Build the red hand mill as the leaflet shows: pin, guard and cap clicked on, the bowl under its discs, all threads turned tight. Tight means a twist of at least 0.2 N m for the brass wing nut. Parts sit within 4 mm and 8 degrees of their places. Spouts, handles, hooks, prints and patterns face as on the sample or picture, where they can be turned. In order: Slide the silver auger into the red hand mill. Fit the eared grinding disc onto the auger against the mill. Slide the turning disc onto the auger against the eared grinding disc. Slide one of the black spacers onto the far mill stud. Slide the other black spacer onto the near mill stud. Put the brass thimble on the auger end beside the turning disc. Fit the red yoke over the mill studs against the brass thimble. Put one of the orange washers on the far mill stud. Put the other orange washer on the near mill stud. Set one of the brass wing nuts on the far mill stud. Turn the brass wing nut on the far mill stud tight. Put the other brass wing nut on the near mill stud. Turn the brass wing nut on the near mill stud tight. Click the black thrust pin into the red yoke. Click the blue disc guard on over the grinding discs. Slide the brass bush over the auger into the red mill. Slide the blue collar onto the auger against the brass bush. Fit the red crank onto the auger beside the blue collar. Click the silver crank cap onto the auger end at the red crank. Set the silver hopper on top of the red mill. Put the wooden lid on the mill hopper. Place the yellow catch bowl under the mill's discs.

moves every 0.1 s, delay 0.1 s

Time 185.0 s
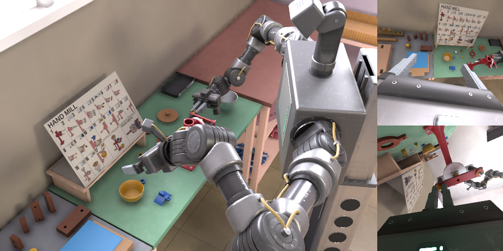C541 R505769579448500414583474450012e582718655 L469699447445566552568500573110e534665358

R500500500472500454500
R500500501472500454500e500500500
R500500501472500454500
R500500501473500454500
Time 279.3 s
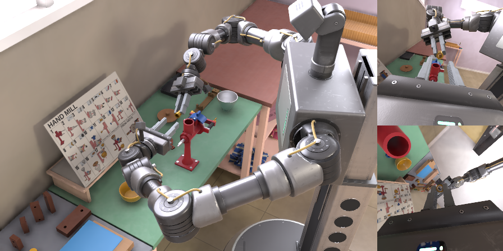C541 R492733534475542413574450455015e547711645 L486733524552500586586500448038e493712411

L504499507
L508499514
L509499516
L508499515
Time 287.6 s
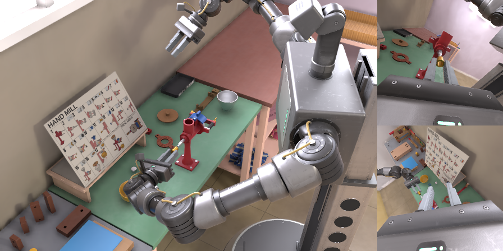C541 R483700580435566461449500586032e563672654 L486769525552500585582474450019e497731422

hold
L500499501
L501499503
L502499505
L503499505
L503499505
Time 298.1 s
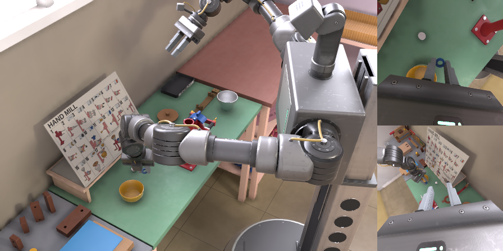C541 R483700580435566461449500586032e563672654 L460788520514594530599489487021e488695454

L513493502514498489500
L513493503514497489500
L513493503515497488500
L511492502515498488500
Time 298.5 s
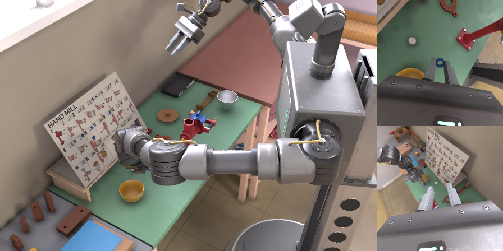C541 R483700580435566461449500586032e563672654 L466785521527583549596476487021e487700442

L512492501515498488500
L512492502514498489500
L512491502514498489500
L511491502514498489500
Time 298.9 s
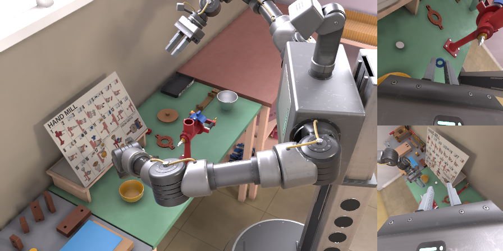C541 R483700580435566461449500586032e563672654 L471781522539562568591462483021e488711431

L511491501514497489500
L511491501515497488500
L511491501515498488500
L511491501514498489500
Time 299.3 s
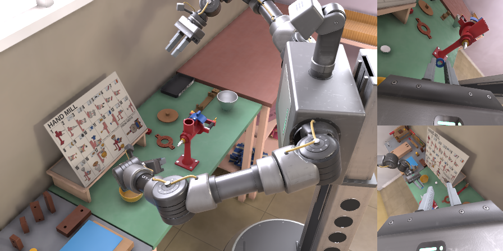C541 R483700580435566461449500586032e563672654 L475777522544543579585452478021e491718426

L511490501514497489500
L510490501514497489500
L509490500514498489500
L510491499514498489500
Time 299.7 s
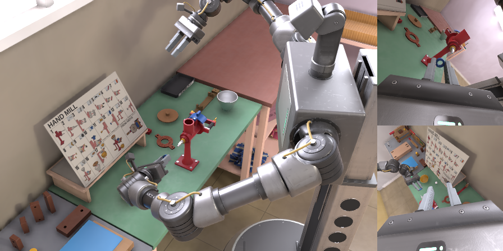C541 R484700580435566461449500586032e563672654 L480773522546515588577444469021e497731421

L509492500513498490500
L509493502511498492500
L510495509508499494500
L513497515505499495500
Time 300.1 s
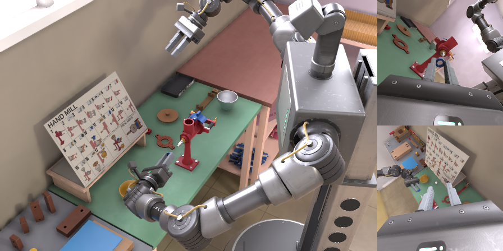C541 R483700580435566461449500586032e563672654 L484770523544495589570440462021e501739420

L512498516
L509499513501500499500
hold
L501500502
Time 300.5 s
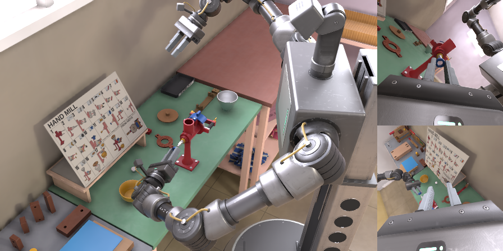C541 R484700580435566461449500586032e563672654 L488769529543488589568439459021e504744422

hold
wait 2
L501500501
L502499503
L502499505
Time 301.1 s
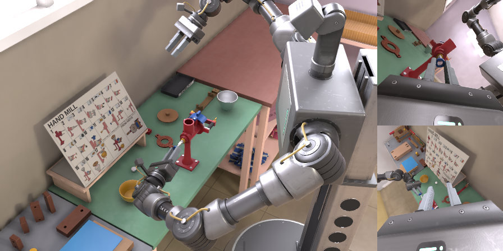C541 R483700580435566461449500586032e563672654 L489769529544488589568439459021e504744423

L502500505
L503500505
L503500504
L503500504
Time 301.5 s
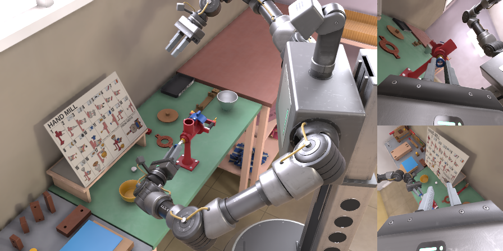C541 R483700580435566461449500586032e563672654 L490769531544488589568439459021e504744424

L503500504
L503500505
L503500505
L503500505
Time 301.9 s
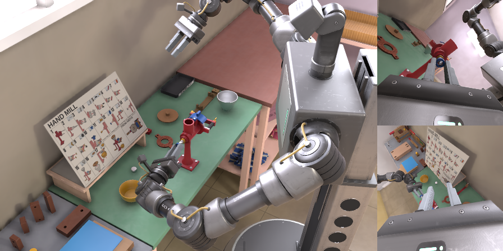C541 R483700580435566461449500586032e563672654 L491769533544488589568439459021e505745425

L503499505
L503499505
L503500504
L503500504
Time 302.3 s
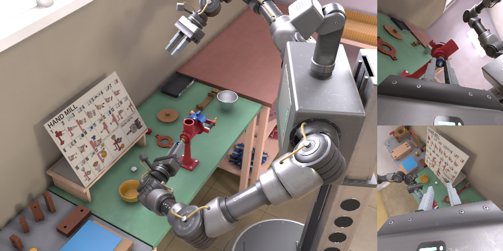C541 R483700580435566461449500586032e563672654 L492769536544488589568439459021e505745426

L503500505
L503500505
L503500504
L502500503
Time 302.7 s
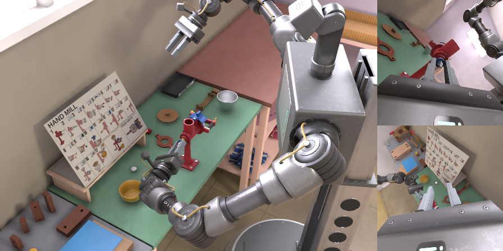C541 R483700580435566461449500586032e563672654 L494769538544488589568439459021e505746427

L501500502
hold
hold
L500500500
hold
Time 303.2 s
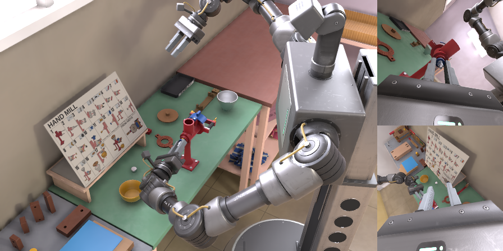C541 R483700580435566461449500586032e563672654 L494769538544488589568439459021e505746428

hold
hold
L500500501500500500514
hold
hold
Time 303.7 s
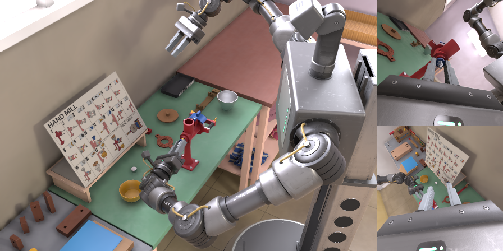C541 R484700580435566461449500586032e563672654 L494769538544488589568439459028e505746428

hold
hold
hold
L496500491500500501503
L490499483
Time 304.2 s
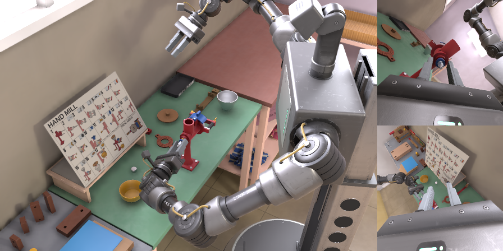C541 R484700580435566461449500586032e563672654 L493769537544488589568439459038e505746427

L485499477498500501500
L484499476496500501500
L485497481494500502500
L488496488491499503500
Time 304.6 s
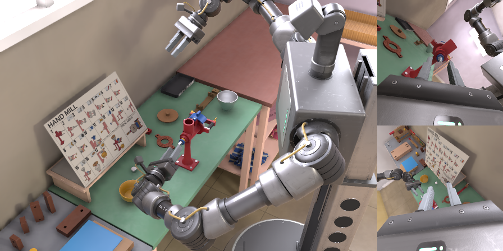C541 R483700580435566461449500586032e563672654 L487768528543493590569438462038e503742422

L488494492488499504500
L488494492485499505500
L487493492484499506500
L486493491484499506500
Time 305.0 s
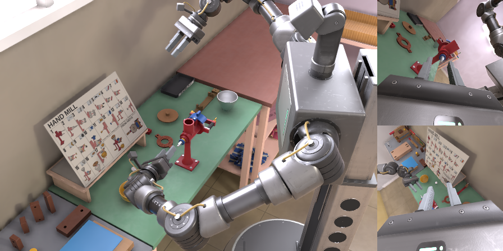C541 R483700580435566461449500586032e563672654 L482766525542512590573437474038e499733417

L486493491483499506500
L485492491483499506500
L486492492483499506500
L486493491483499506500
